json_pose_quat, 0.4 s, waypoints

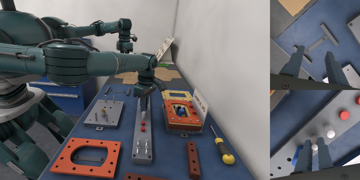R 538 -17 859, 1 0 -100, -50 -86 0, 12. L 408 287 977, 0 0 -100, 61 -79 0, 40. Base. Camera 522 -551 1202, -5 90 -43, 100 7 4
{"right": {"position": [0.538, -0.017, 0.859], "rotation": [0.002, -0.965, 0.262, -0.002], "gripper": 0.012}, "left": {"position": [0.408, 0.287, 0.977], "rotation": [0.001, 0.947, 0.322, 0.000], "gripper": 0.040}, "base": [0.000, 0.000, 0.000]}

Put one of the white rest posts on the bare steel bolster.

{"right": {"position": [0.515, -0.011, 0.893], "rotation": [-0.001, -0.966, 0.260, -0.002], "gripper": 0.000}, "base": [-0.001, 0.000, 0.000]}
